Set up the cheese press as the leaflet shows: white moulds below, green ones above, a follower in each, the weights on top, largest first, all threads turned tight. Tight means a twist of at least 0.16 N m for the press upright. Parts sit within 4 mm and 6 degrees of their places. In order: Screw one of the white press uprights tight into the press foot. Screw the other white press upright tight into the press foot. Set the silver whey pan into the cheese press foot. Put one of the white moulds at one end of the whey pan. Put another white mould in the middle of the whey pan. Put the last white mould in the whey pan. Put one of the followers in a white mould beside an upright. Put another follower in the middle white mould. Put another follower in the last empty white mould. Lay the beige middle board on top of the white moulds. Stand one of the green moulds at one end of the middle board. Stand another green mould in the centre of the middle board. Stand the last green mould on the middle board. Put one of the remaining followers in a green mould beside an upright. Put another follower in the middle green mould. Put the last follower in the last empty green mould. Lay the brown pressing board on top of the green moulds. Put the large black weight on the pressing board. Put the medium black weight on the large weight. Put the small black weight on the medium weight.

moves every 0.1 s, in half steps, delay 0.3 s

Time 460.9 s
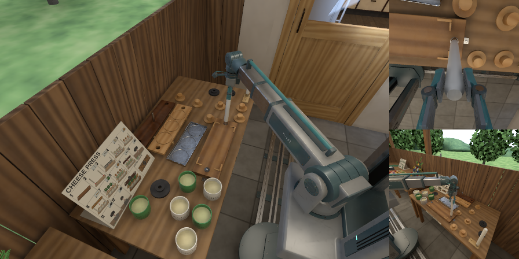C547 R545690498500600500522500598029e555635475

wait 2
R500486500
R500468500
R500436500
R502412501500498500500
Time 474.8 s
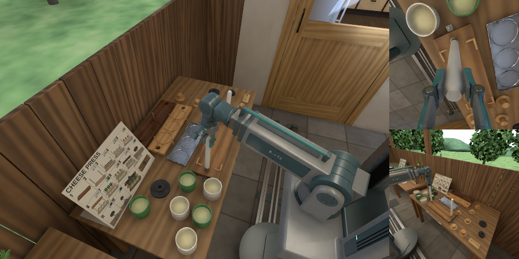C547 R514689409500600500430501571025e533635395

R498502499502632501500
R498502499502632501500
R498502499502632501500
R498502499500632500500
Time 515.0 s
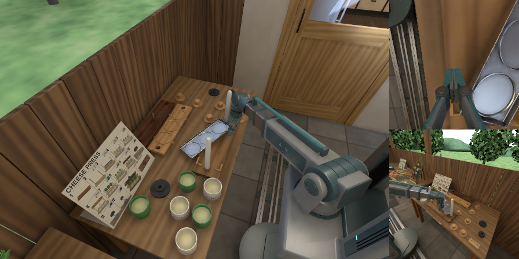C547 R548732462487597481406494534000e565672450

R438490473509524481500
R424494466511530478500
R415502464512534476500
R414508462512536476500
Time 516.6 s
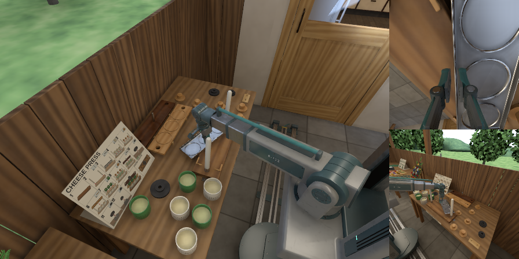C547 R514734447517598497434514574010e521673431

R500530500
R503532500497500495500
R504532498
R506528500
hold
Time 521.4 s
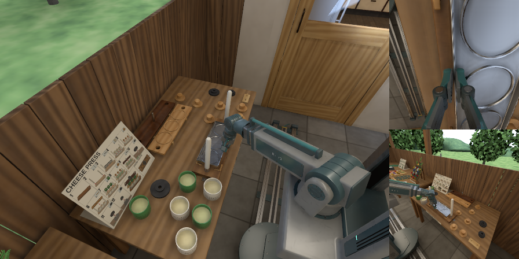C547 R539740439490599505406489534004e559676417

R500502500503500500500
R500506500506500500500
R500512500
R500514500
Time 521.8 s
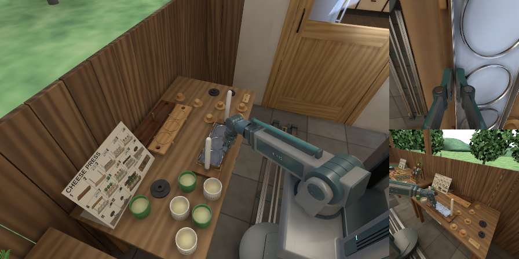C547 R541740439490599505406489533004e560676416

R500512500
R500510500500500500510
R500506500500500500504
hold
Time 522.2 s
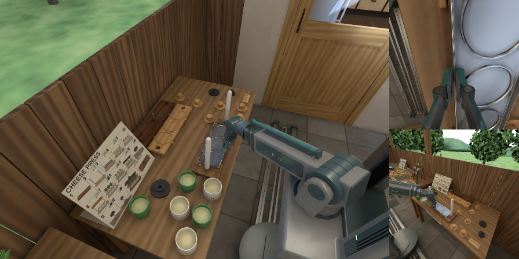C547 R541742439490599507406489533004e559678415

R500502500499500502500
hold
hold
hold
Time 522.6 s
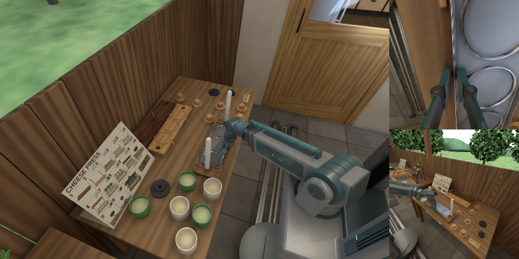C547 R541744439491599507406489533010e559679416

hold
R500484500
R497466500
R487436500500506500500
R473416498498510499540
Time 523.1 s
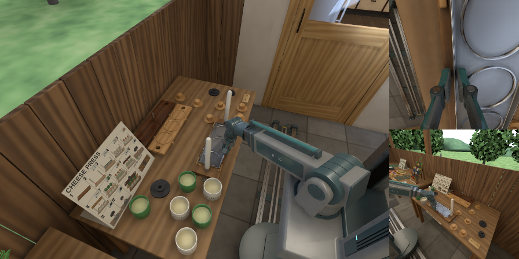C547 R541744439490599506406489533010e559679416

R444408494498516499540
R417416492498518499540
R394432491498520499540
R383446489496520499540
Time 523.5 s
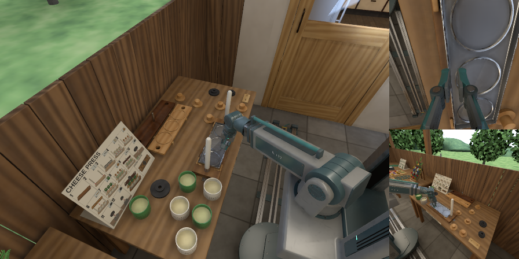C547 R539734439491599507407489536010e558672415

R376458488496520499540
R373464485497518500540
R373470475497518500537
R378476461497520500500
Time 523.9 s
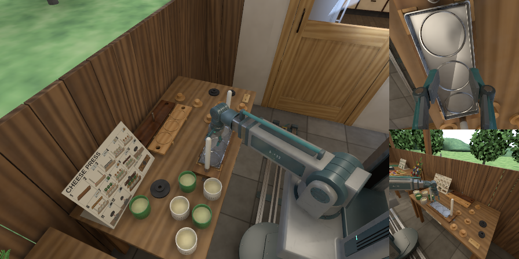C547 R519720437493600506412491547053e543661415

R388482440496522499500
R400486419497522500500
R422494401497522500500
R442500387497522500500
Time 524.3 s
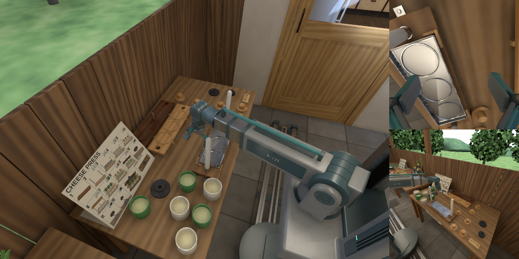C547 R497715432494600506419492558096e522657414

R461508377496520499500
R476512371496520499500
R490516370496518499500
R499516370497518500500
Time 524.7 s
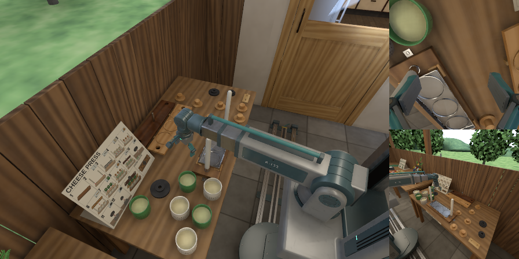C547 R483714414496600505428493569096e508655401

R504518369497516500500
R506520371497516500500
R509522370496516499500
R509524370497516497500
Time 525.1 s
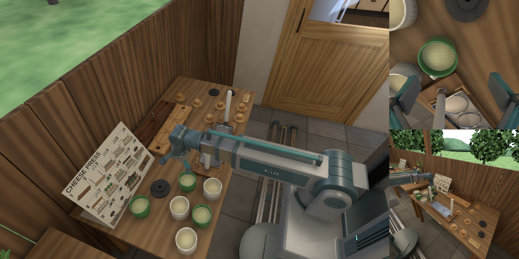C547 R482717391497600504436495577096e506657382

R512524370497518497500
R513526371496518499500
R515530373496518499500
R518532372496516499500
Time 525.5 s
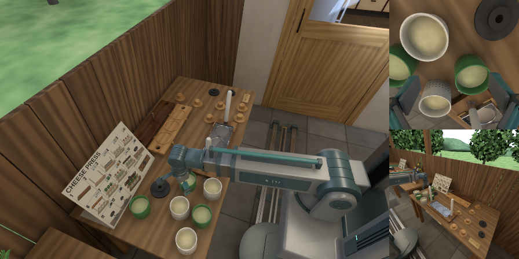C547 R483721368498600503444496583096e508660363

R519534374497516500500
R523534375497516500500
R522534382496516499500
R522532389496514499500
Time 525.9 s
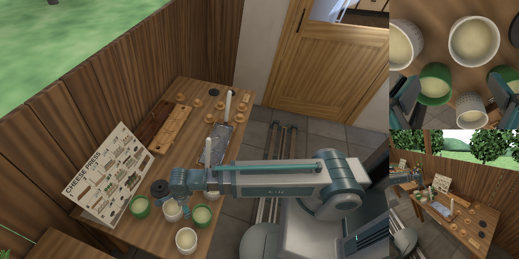C547 R486726345499600502453498588096e510664345

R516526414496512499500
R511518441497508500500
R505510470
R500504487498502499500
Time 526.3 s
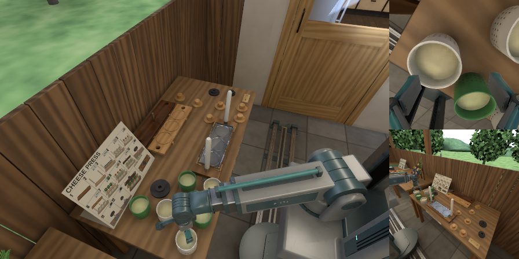C547 R489731326500600501461499592096e514669329

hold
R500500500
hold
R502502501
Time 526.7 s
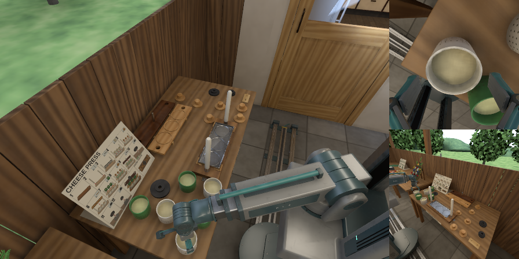C547 R491734318500600500465500594096e515671323

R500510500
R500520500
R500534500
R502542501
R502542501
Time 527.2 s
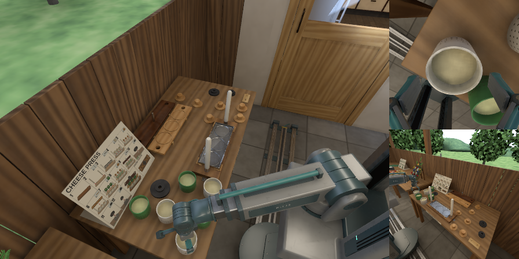C547 R491734318500600500465500594096e515671323

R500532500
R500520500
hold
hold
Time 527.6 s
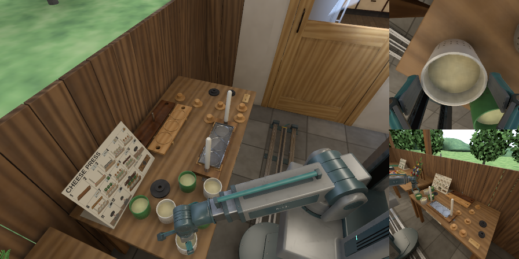C547 R491740319500600500465500594096e514677323

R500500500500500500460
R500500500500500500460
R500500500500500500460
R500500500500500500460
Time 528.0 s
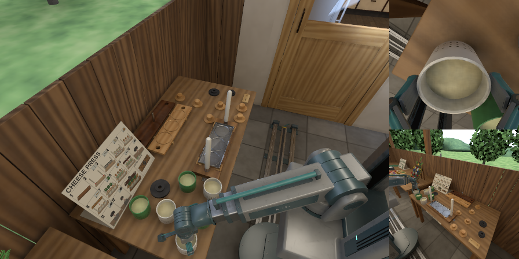C547 R491743319500600500465500594096e514679323

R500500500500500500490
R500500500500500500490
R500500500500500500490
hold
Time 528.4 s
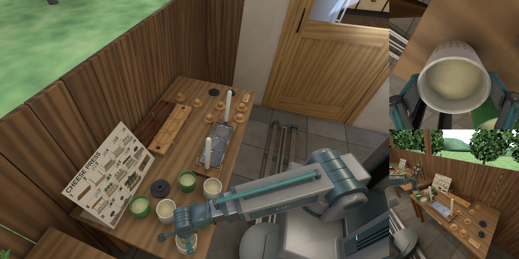C547 R491743319500600500465500594090e514679323

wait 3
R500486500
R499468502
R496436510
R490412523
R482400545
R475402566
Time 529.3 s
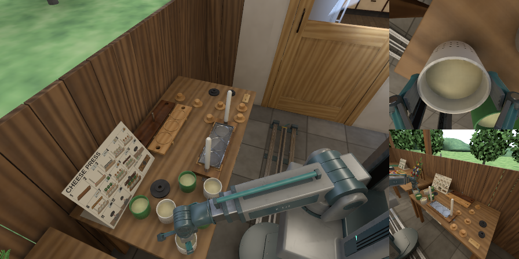C547 R491740319500600500465500594090e514677323

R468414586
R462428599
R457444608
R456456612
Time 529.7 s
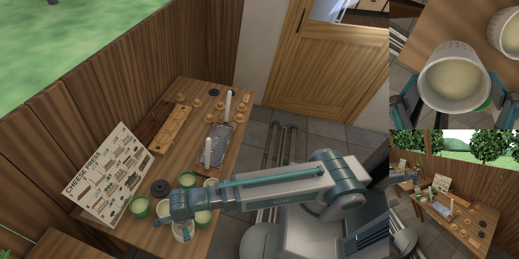C547 R487723327500600500465500594090e513664329

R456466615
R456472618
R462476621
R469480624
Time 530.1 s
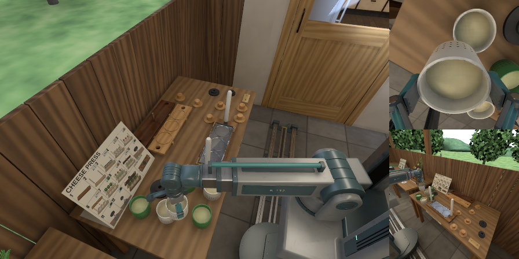C547 R480713346500600499465501594090e506655344

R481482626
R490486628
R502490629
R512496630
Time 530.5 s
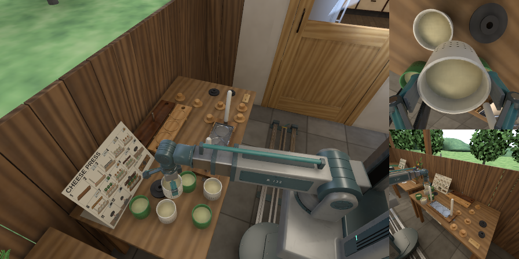C547 R473709368500600499465501594090e498652361

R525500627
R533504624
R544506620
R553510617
